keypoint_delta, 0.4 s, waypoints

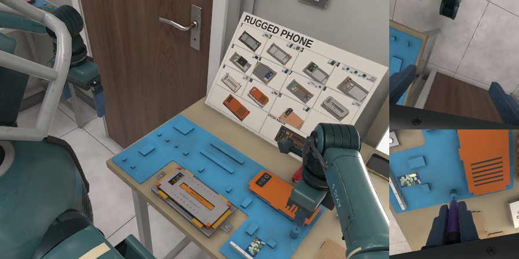R 238 571 367, 1 100 -1, 68 0 74, 14. L -262 513 644, -1 100 1, -84 -1 54, 110. Base. Camera 1495, 2 68 73, 100 -3 0

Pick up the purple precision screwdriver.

R500488500510500511490500490 B500500500
